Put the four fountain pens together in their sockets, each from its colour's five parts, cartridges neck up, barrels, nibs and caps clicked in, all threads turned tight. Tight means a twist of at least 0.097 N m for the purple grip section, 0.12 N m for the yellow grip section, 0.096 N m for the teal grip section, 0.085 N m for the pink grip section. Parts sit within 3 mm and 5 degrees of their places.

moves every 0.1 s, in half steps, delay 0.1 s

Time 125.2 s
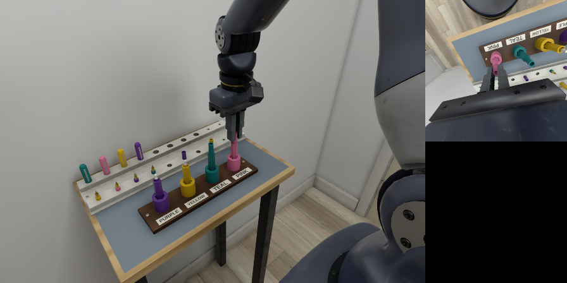C534 R509588382500600501421500438011e533467330

hold
hold
R500498500
R500498500500478500500
R500498500500436500500
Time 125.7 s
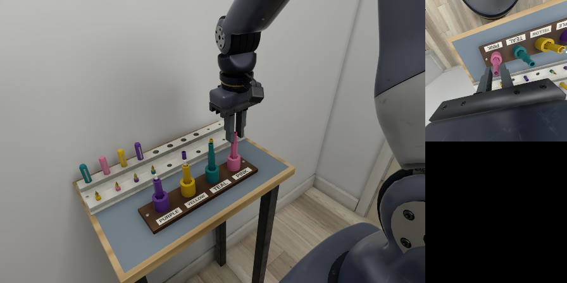C534 R509588382500600501422500437021e533467330

R500500500500408500500
R501500498500400500500
R501500498500398500500
R502498501500400500500
R502498501500400500500
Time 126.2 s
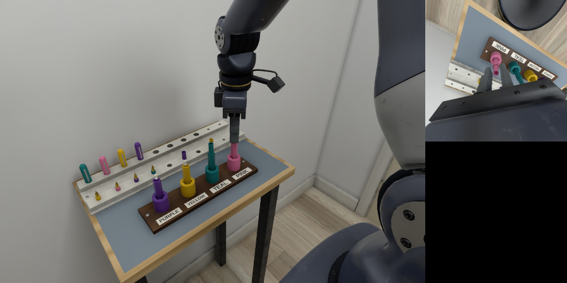C534 R509588382500600500498500400021e532467330

R501500498500398500500
R501500498500400500500
R501498498500400500500
R500498500500422500500
R500500500500462500500
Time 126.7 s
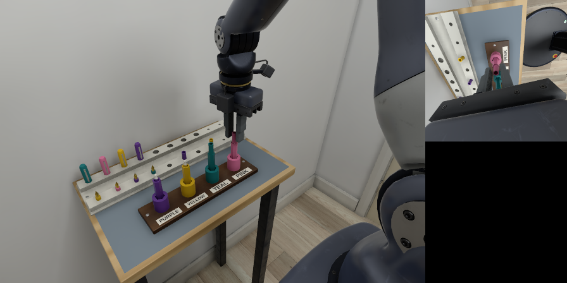C534 R509588382500600500579500439021e532467330

hold
hold
R503498499500500500480
hold
hold
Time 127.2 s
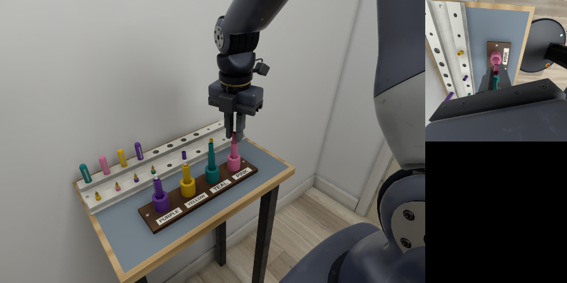C534 R509588382500600500585500447012e532467330

hold
R501500498500524500500
R501500498500564500500
R501500498500590500500
R501500498500598500500
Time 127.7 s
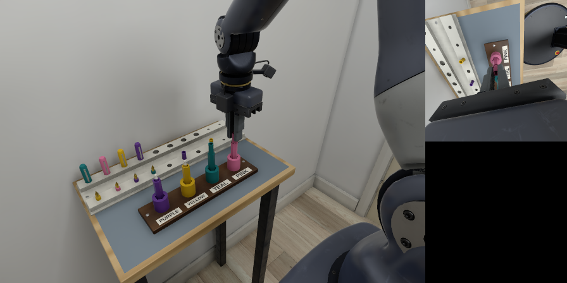C534 R509588382500600500564500423011e532467330

R501500498500600500500
R500500500500598500500
R500500500500590500500
R500500500500576500500
R503500499500558500500
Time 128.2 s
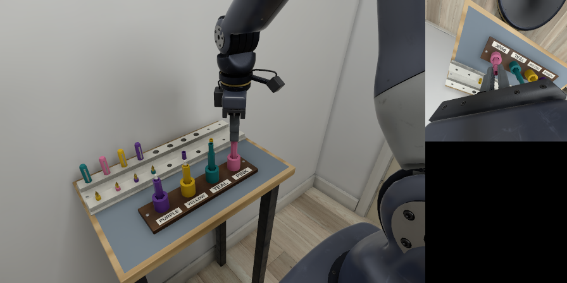C534 R509588382500600500481500402011e532467330

R503500499500542500500
R501500498500526500500
R501500498500512500500
hold
hold
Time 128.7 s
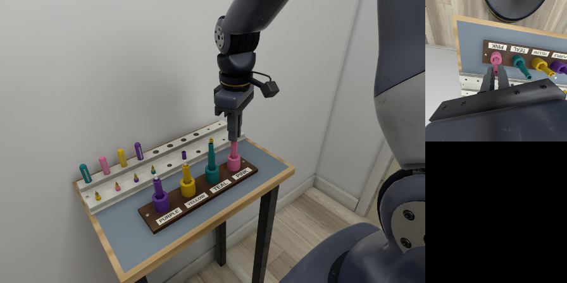C534 R509588382500600500455500411011e532467330

R501500498500488500500
R501500498500478500500
R503500499500482500500
hold
R500500500
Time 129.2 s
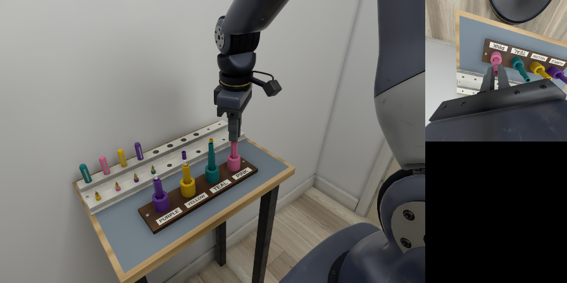C534 R509588382500600501465500406011e532467330

hold
R500500500500500500513
hold
hold
R503498499
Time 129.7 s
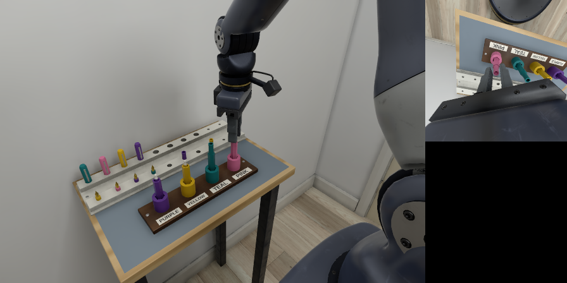C534 R509588382500600500465500406023e532467330

hold
hold
hold
R500480500500452500500
R499460502500404500500
R491448513500388500500
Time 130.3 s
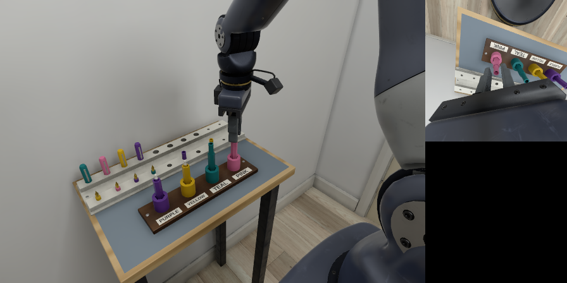C534 R509586382500600500479500402024e533467329

R479452532500386500500
R468494549500386500500
R462542561500386500500
R461568563500386500500
R465574556500386500500
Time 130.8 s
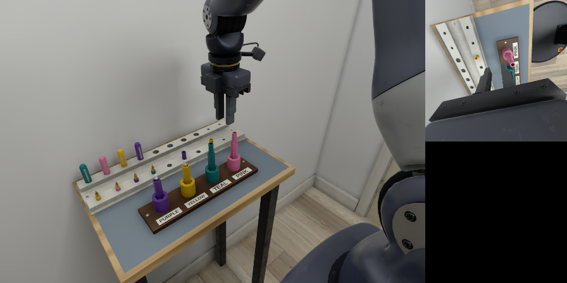C534 R502583392500600500576500435024e530470334

R473570545502388501500
R478560534501388503500
R486546524500386500500
R493532514502394501500
R498516504502436501500
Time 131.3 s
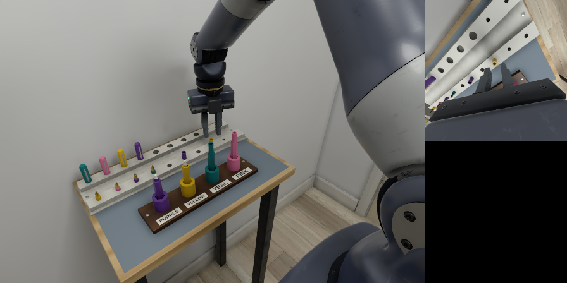C534 R495600404500600500593500537024e522484349

R500502500500478500500
R501498498500496500500
hold
R501500498
R500510500
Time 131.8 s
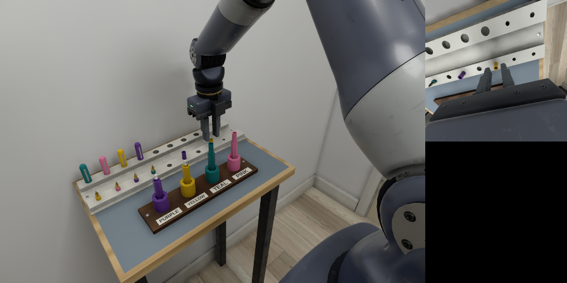C534 R494602405500600500579500562024e521486350

R500522500
R502522501
R503516499
R501510498
R501504498
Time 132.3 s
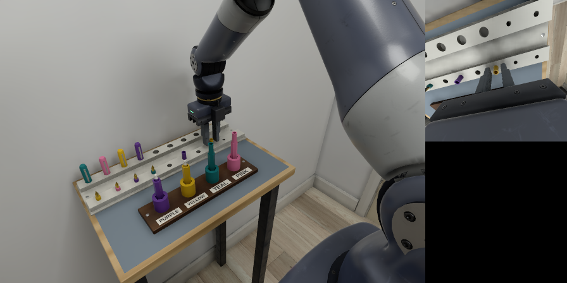C534 R494607405500600500579500562024e520488352

hold
R501500498500500500477
hold
hold
hold
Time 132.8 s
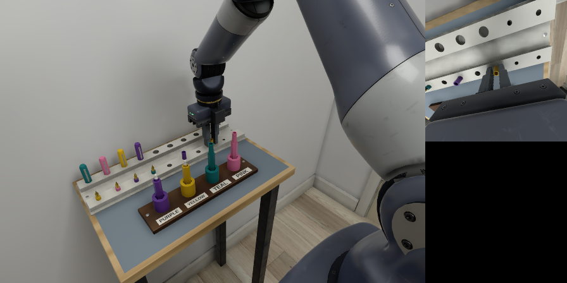C534 R494608405500600500579500562012e520489352

R503498499
hold
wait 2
R501480498500452500500
R500462496500404500500
R493454470500388500500
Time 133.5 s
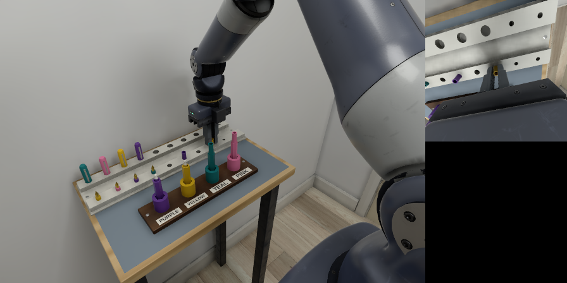C534 R494606405500600500569500573011e520488351

R484452443500386500500
R480450425500388500500
R478450419500388500500
R479452418498388499500
R478452415498386499500
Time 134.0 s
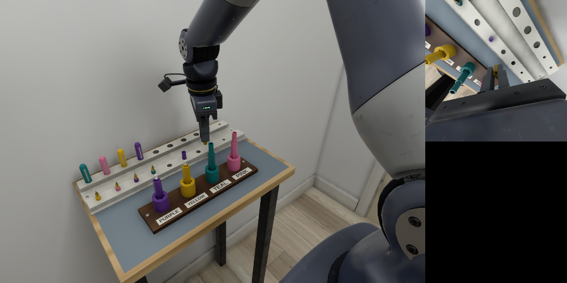C534 R490593390500600501469499595011e521476338

R478456415499386502500
R477460417499386502500
R479468426498388499500
R483478437498388499500
R490492454500388500500
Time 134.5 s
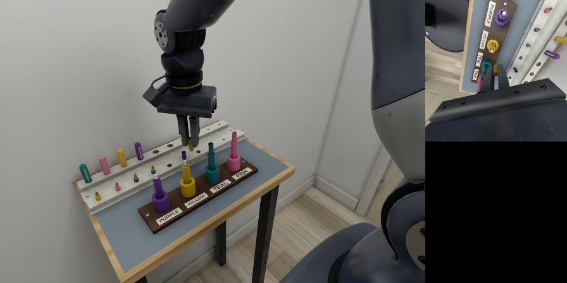C534 R483582368500600501401500517011e523466321

R495502470499394502500
R497506487497436501500
R499502497500478500500
R500500500500496500500
hold
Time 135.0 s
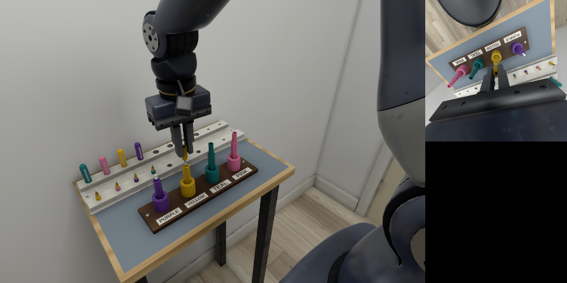C534 R481582361500600500415500448011e523464317

hold
R502502501
R499506502500498500500
R500510500
R503514499
